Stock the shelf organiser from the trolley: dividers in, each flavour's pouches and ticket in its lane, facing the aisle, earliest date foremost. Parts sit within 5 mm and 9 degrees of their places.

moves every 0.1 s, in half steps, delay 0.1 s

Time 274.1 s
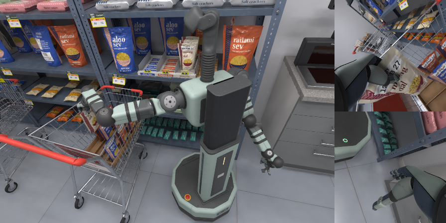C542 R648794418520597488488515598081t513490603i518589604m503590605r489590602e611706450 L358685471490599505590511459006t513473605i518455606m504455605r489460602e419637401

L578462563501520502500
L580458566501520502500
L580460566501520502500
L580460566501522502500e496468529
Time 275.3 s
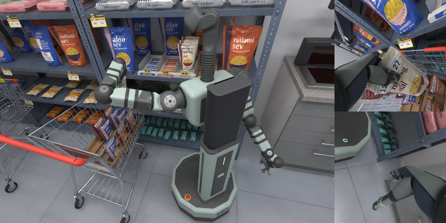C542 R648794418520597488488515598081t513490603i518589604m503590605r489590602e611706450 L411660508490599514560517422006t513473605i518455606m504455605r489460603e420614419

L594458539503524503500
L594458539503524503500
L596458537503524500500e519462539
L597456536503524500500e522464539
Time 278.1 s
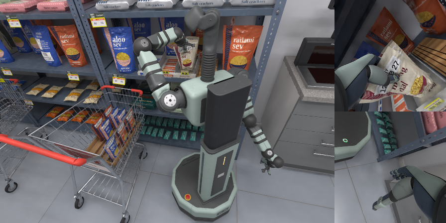C542 R648795418520597488488515598081t513490603i518589604m503590605r489590602e611706450 L520631553507595530477531408006t513473605i518455606m504455605r489460602e463586468

hold
hold
hold
hold
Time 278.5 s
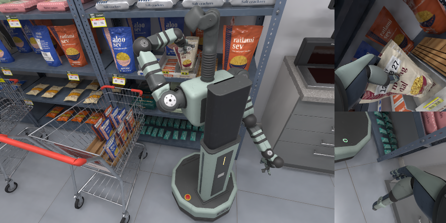C542 R648795418520597488488515598081t513490603i518589604m503590605r489590602e611706450 L520632553507595530477531408006t513473605i518455606m504455605r489460602e462586468

hold
L496498495
hold
hold
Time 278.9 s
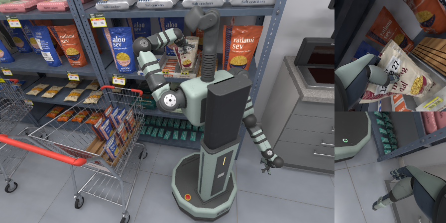C542 R648795418520597488488515598081t513490603i518589604m503590605r489590602e611706450 L520632552507595530477531408006t513473605i518455606m504455605r489460602e462586468

hold
hold
hold
hold
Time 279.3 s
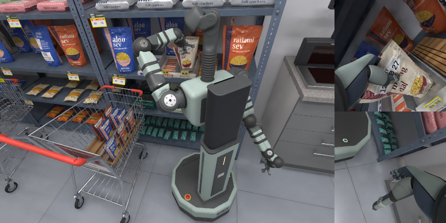C542 R648795418520597488488515598081t513490603i518589604m503590605r489590602e611706450 L520632552507595530477531408006t513473605i518455606m504455605r489460602e462586468

hold
hold
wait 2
L499500498500502500500
hold
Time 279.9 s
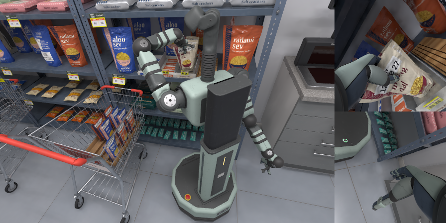C542 R648795418520597488488515598081t513490603i518589604m503590605r489590602e611706450 L520632552507595530477531408006t513473605i518455606m504455605r489460602e462586468

L496500498500502500500
L495500497500504500500
L492502496500506500500
L490504498500506500500
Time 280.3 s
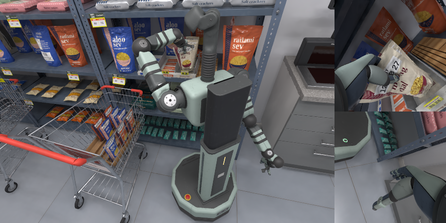C542 R648795418520597488488515598081t513490603i518589604m503590605r489590602e611706450 L519632552508595529474530408006t513473605i518455606m504455605r489460602e460587468

L490508498500506500500
L492510496500506500500
L493512498502506499500
L493512498502504499500
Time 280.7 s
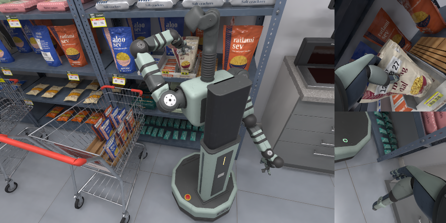C542 R648795418520597488488515598081t513490603i518589604m503590605r489590602e611706450 L518634552509595529470530409006t513473605i518455606m504455605r489460602e457589468

L496514498500504500500
L499514498
L502514499
L503512500
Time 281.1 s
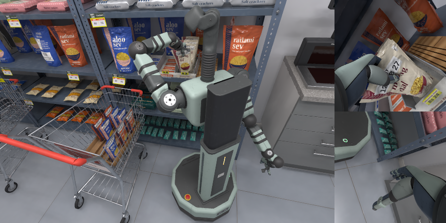C542 R648795418520597488488515598081t513490603i518589604m503590605r489590602e611706450 L517638552510595529468530410006t513473605i518455606m504455605r489460602e456590469

L507508502
L509504505
L514504507
L514504507
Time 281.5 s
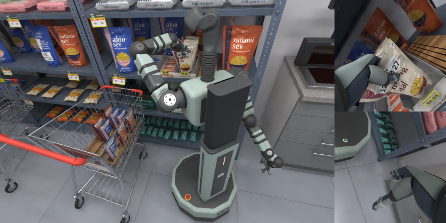C542 R648795418520597488488515598081t513490603i518589604m503590605r489590602e611706450 L519639554510595529468530410006t513473605i518455606m504455605r489460602e458591471

L514502507
L514502507
L509502505
L504502502
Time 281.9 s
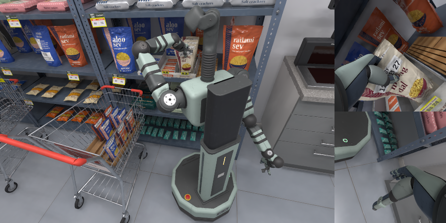C542 R648795418520597488488515598081t513490603i518589604m503590605r489590602e611706450 L522640556510595529468530410006t513473605i518455606m504455605r489460602e460591473

L502500499
hold
hold
hold
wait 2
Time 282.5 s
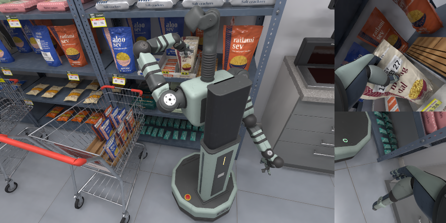C542 R648795418520597488488515598081t513490603i518589604m503590605r489590602e611706450 L522641556510595529468530410005t513473605i518455606m504455605r489460602e461591473

Lt500499499i500499500m500497500r500496501
Lt500504499i500491500m500491500r499487501
Lt500507500i500487500m500487500r499480501
Lt500508500i499487499r500485499
Li499492499r501491499
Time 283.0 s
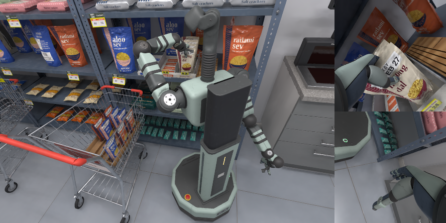C542 R648795418520597488488515598081t513490603i518589604m503590605r489590602e611706450 L522641556510595529468530410022t513478605i518444606m504443605r488444603e461591473

Lt500503500i500497500
Lt500501500
L499498498
L499492498502498499500t500503500i500497500m500496500r500496500
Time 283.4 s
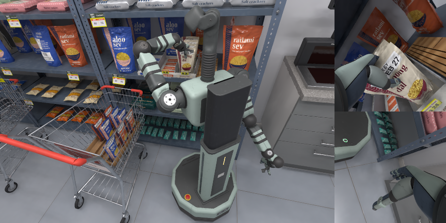C542 R648795418520597488488515598081t513490603i518589604m503590605r489590602e611706450 L522641556510595529468530410028t513481605i518441606m504441605r489441602e461591473

L500484497504498499500t500505500i500495500m500494500r500494500
L499470496507496496500
L499458496510494497500
L499450496513494497500e500488487
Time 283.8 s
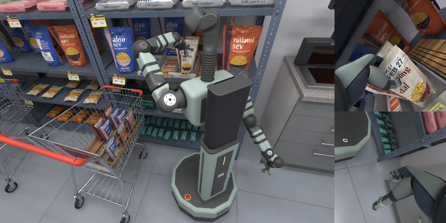C542 R648795418520597488488515598081t513490603i518589604m503590605r489590602e611706450 L522635556511594534472535411037t512485605i518436606m504436605r489435602e461589471

L501446494513494497500
L494444487509492498500
L489444478506494498500
L485450466500496500500
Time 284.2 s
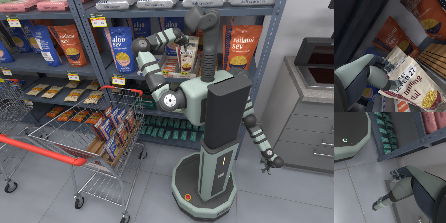C542 R648795418520597488488515598081t513490603i518589604m503590605r489590602e611706450 L521623554510591541477542412038t512486605i518436606m504435605r489435602e461585466

L481460461496498501500
L483470464496498501500
L488480473496500501500
L494490487496500501500
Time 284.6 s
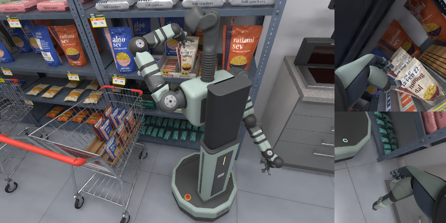C542 R648795418520597488488515598081t513490603i518589604m503590605r489590602e611706450 L518616547509592538477540411038t512486605i518436606m504435605r489435602e459582460

hold
hold
hold
hold
hold
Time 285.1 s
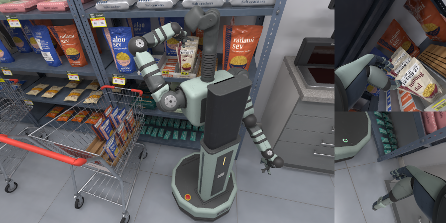C542 R648795418520597488488515598081t513490603i518589604m503590605r489590602e611706450 L518616546509592537477538411038t512486605i518436606m504435605r489435602e459581459

L499500498
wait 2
L499504498
L499510498
L497514497
L497516497
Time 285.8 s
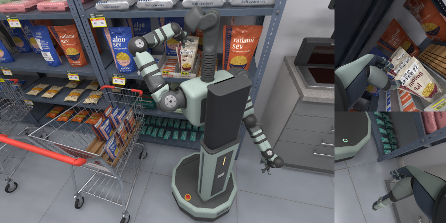C542 R648795418520597488488515598081t513490603i518589604m503590605r489590602e611706450 L518618546509592537477538411038t512486605i518436606m504435605r489435602e459582460

L499514498
L500510497
hold
hold
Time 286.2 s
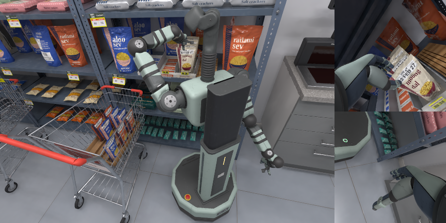C542 R648795418520597488488515598081t513490603i518589604m503590605r489590602e611706450 L518621546509592537477538410038t512486605i518436606m504435605r489435602e458582460

L499500498
hold
R500498500 L499498498
R500488500e501490502 L499488498e497494503
R500472500e501472502 L499472498e497476503
R499460498e500460500 L499458498e498462501
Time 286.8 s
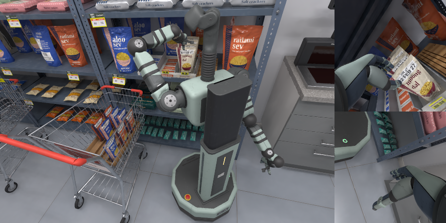C542 R648792418520597488488515598081t513490603i518589604m503590605r489590602e611704450 L518618546509592537477538411038t512486605i518436606m504435605r489435602e458580461

R499456498e498458501 L499454498e500458500
R499462498e500458497 L500462497e498460501
R500476500e500470497 L500476497e498474501
L499492498e498490501
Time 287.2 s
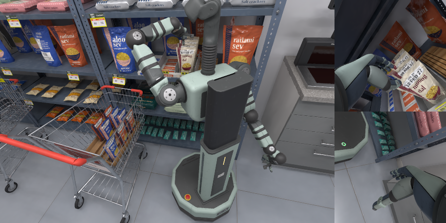C542 R648784418520597487488515598081t513490603i518589604m503590605r489590602e611696450 L518610546509592537477538411038t512486605i518436606m504435605r489435602e458572461

hold
hold
hold
hold
B503502500
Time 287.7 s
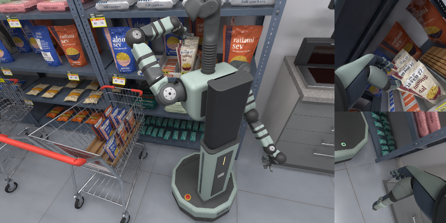C542 R648784418520597488488515598081t513490603i518589604m503590605r489590602e611695450 L518610546509592537477538411038t512486605i518436606m504435605r489435602e458572461

B512508502
B525517503
B537525505
B545530506
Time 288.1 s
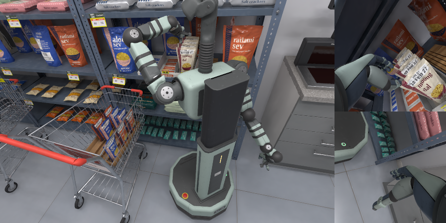C542 R639784424519597488487515598081t513490603i518589604m503590605r489590602e602696456 L509609551508592538478539410038t512486605i518436606m504435605r489435602e448572466

B548532506
B546530506
B540526505
B530520504
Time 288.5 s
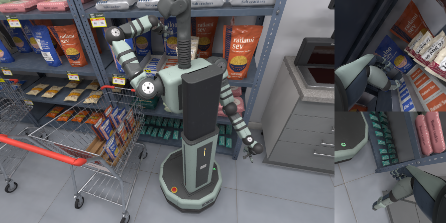C542 R619784439520597488486515598081t513490603i518589604m503590605r489590602e581695470 L484610564508592537480538410038t512486605i518436606m504435605r489435602e427572477

B518512502
hold
hold
hold
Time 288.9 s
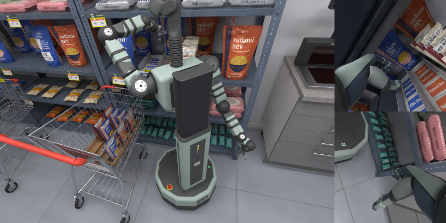C542 R614784442520597488485515598081t513490603i518589604m503590605r489590602e577695472 L480610566508592538480539410038t512486605i518436606m504435605r489435602e423572479

hold
hold
hold
hold
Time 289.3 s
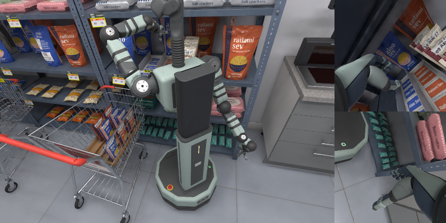C542 R614784442520597488485515598081t513490603i518589604m503590605r489590602e577696473 L480610566508592538480538410038t512486605i518436606m504435605r489435602e423572479

hold
L502508490500498503500
L500522484499494508500
L497542474500490513500
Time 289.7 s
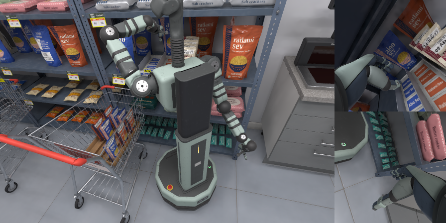C542 R614784442520597488485515598081t513490603i518589604m503590605r489590602e577695473 L480612565505593537481538409038t512486605i518436606m504435605r489435602e424571479

L492558465501484517500
L478572461501480520500
L464578462504476520500
L446580469506472513500
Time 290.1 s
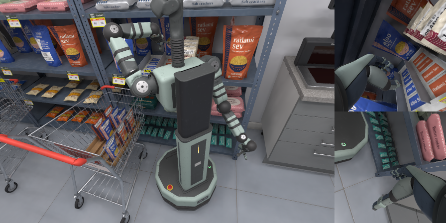C542 R615784442520597488485515598081t513490603i518589604m503590605r489590602e577695473 L476627557487592538489537408038t512486605i518436606m504435605r489435602e430568479

L434578480504472505500e512508521
L423576486502470496500e495520528
L420576488500468490500e489522525
L421574490497468484500e494514515
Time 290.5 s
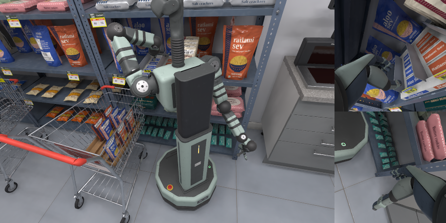C542 R614784442520597488485515598081t513490603i518589604m503590605r489590602e577696473 L460644553480591535510538408038t512486605i518436606m504435605r489435602e430572484

L423572488496468483500e487514513
L425568484495468481500
L426570483495468478500
L428568479496468480500
